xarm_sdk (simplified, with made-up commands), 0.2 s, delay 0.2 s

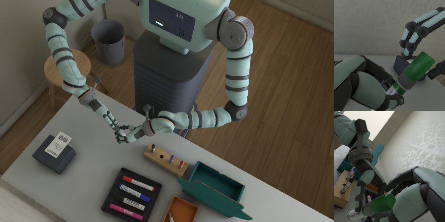R 471 -31 198, 2 48 -88, 35 82 46, 41, tips 12 12 104, 18 66 105, 3 65 105. L 474 2 143, 0 -84 -54, -100 0 0, 16, tips 13 -23 105, 17 -51 106, 3 -52 104. Base. Camera 803 296 1181, -44 -15 -89, -48 87 9
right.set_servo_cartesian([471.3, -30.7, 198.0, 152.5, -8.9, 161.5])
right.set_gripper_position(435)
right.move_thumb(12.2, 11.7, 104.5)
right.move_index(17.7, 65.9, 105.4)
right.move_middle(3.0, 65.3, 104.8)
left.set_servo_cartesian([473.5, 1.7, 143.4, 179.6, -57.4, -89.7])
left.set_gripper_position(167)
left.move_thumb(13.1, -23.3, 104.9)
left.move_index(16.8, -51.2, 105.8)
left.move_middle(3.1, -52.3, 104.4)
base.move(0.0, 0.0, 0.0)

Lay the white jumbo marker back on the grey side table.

right.set_servo_cartesian([468.6, -45.7, 229.3, 152.5, -9.1, 161.5])
right.set_gripper_position(447)
right.move_thumb(12.8, 12.0, 104.5)
right.move_index(17.7, 66.6, 105.4)
right.move_middle(3.0, 66.3, 104.7)
left.set_servo_cartesian([473.4, 1.6, 143.6, 179.6, -57.4, -89.7])
left.set_gripper_position(9)
left.move_thumb(15.0, -43.0, 99.1)
left.move_index(16.8, -35.2, 99.8)
left.move_middle(3.2, -49.3, 103.6)
